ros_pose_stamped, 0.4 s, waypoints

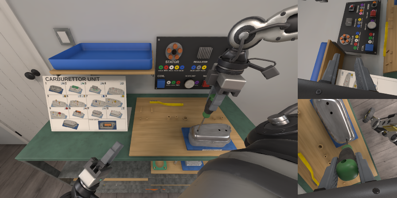R 223 -379 274, -1 1 -100, -71 71 2, 32. L 330 -56 141, 30 -91 30, 32 -20 -93, 30. Base. Head -33 40. Camera 111 -46 524, 64 -42 -64, -54 -84 0
right_pose: {position: {x: 0.2233, y: -0.3790, z: 0.2738}, orientation: {x: 0.383, y: -0.924, z: -0.008, w: 0.004}}
right_gripper: {position: 0.0323}
left_pose: {position: {x: 0.3301, y: -0.0557, z: 0.1406}, orientation: {x: -0.023, y: 0.592, z: -0.775, w: 0.221}}
left_gripper: {position: 0.0298}
base: {forward: 0.0000, left: 0.0000, turn_left: 0.000}
head: {pan: -0.575, tilt: 0.698}

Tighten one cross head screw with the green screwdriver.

right_pose: {position: {x: 0.2227, y: -0.3786, z: 0.2831}, orientation: {x: 0.611, y: -0.791, z: -0.007, w: 0.006}}
right_gripper: {position: 0.0224}
left_pose: {position: {x: 0.3303, y: -0.0560, z: 0.1405}, orientation: {x: -0.023, y: 0.592, z: -0.775, w: 0.221}}
